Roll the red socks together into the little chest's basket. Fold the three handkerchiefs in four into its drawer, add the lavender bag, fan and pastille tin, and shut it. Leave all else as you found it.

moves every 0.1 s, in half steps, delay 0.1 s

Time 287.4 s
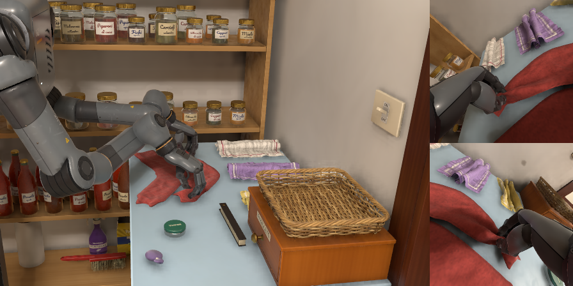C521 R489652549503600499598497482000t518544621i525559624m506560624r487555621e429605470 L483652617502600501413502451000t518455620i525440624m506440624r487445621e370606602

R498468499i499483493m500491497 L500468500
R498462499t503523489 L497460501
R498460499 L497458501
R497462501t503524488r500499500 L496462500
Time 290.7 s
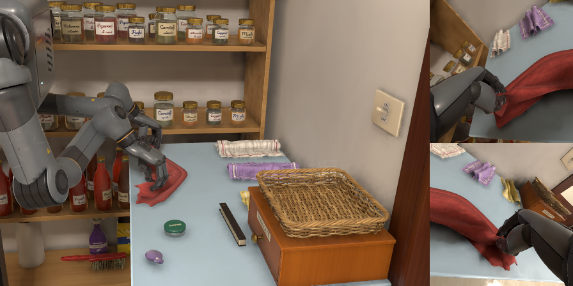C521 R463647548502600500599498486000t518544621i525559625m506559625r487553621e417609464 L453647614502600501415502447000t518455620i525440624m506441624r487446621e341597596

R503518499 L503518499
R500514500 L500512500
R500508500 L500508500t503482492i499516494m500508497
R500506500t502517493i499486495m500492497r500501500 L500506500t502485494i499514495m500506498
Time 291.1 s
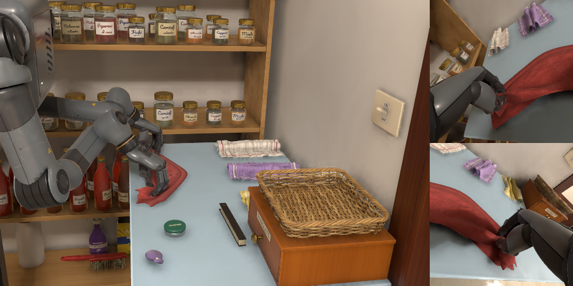C521 R463651548502600500599498486000t518544621i525559625m506559625r487553621e417609463 L453651614502600501415502447000t518455620i525440624m506441624r487446621e342598596

Rt500502499i500495498m500498499r500505500 Lt502487495
Rt499490502i500501500m500501500r499508500 Lt501493497i499510496m500504498r500498500
Rt499488502i500502500m500502500 Lt500503501i500504499m500501499r500495500
Rt499488502i500503500 Lt499511503i500499500m500499500r499494500
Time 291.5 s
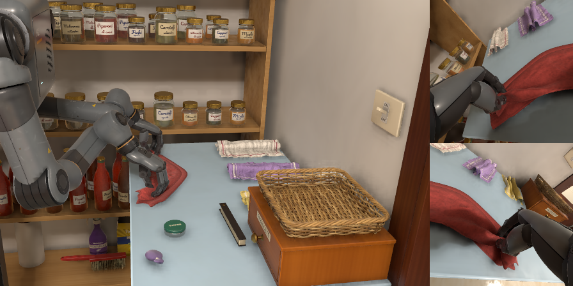C521 R463651548502600500599498486000t517542622i525559624m506559624r487557621e417609463 L453652614502600501415503447000t518455621i525440625m506440624r487446621e342598595

Rt500493501i500504500m500503500r500503500 Lt499513503i500497500m500498500r499494500
Rt500496500i501505500m500505500r500503500 Lt499515502i501494500m500495500r499494500
Ri500505500m500505500r500503500 Lt500508501i500496500m500496500
Rt500499500i500504501m500505501 Lt500503500m500498500
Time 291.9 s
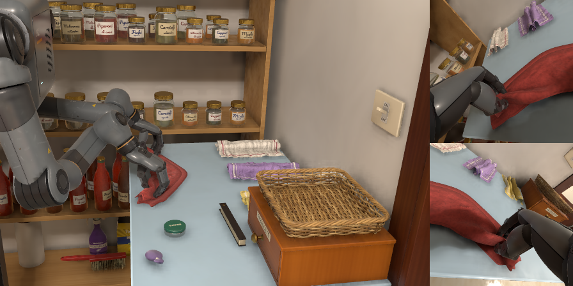C521 R463651548502600500599498486015t517531624i525562624m506562624r486562621e417609463 L453652614502600501415502447013t517468623i525438624m506438624r486438621e342598595

Rt500497500i501506500m500506500r500504500 Lt500501500i500498500m500497500r500497500
Lt500501500i500497500r500497500
Ri500505500m500504500 Lt500502500
Rm500502501
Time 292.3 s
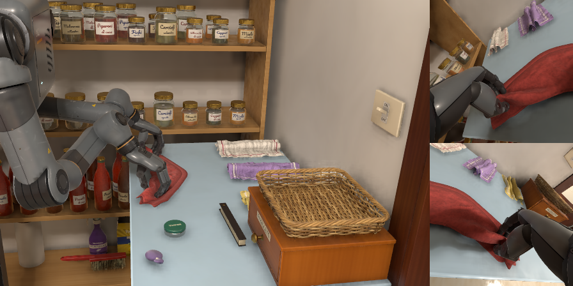C521 R463651548502600500599498486023t517528623i525568624m506568624r486566621e417609463 L453652614502600501415502447020t517472624i525435624m506435624r486434621e342598595

Rt500497500i500504501m500504501r500503500 Lt500503500i500497500m500497500r500497500
Lt500503500
hold
hold
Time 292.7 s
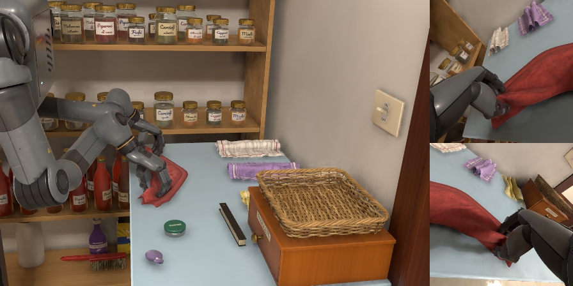C521 R463651548502600500599498486030t516525623i526572625m506572625r485569621e417609463 L453652614502600501415502447027t517475624i526431624m506431624r485431621e342598595

Rt500496500i500504500m500503500r500503500 Lt500503500i500497500m500497500r500497500
Rm500503500 Lt500503500
Lt500503500
Ri500501500
Rt500497501i500503500m500503500r500503500 Lt500503500i500497500m500497500r500497500
Rm500503500 Lt500503500i500497500m500497500
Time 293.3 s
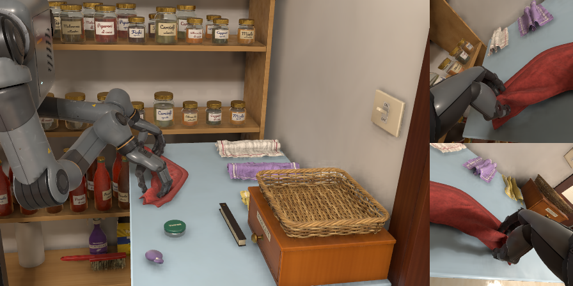C521 R463651548502600500599498486037t516521623i526575625m506575625r485572621e417609463 L453652614502600501415502447034t517478623i526428624m506428624r485428621e342598595

Rt500498500m500503500
Lr500499500
Rt501497500i500502500m500503500r500503500 Lt500503500i500497500m500497500r500498500
Ri500503499m500503500r500503500 Lt500504500i500497500m500497500r500497500
Rm500503500
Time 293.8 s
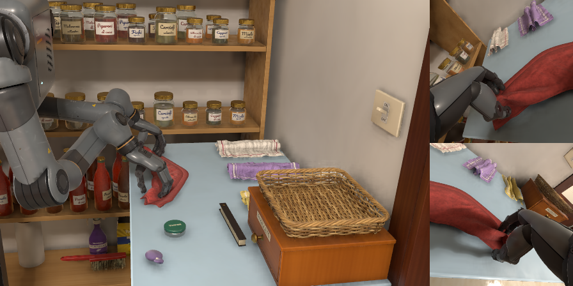C521 R463651548502600500599498486042t516519624i526577625m506578625r485575621e417609463 L453652614502600501415502447040t516481623i526425624m506425624r485425621e342598595

hold
Rm500501500
Ri500499501
Ri500498501m500499500
hold
Rm500499500
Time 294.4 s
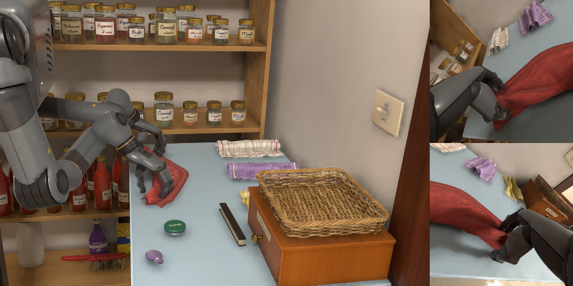C521 R463652548502600500599498486047t517516624i526579625m506580624r485578621e417609463 L453652614502600501415502447045t516485623i526423624m506423624r485422621e342598595

Ri500499500m500499500
Rm500499500
R500498500t500499499r500501500 L500498500i500499500m500499500r500499500
R500492500 L500492500
R500484500i500501499r500502500 L500484500t500501500i500498500m500498500r500498500
R500478500t500499500i500501500m500501500r500501500 L500476500r500499500
R500472500t500498500i500502500r500501500 L500472500r500499500
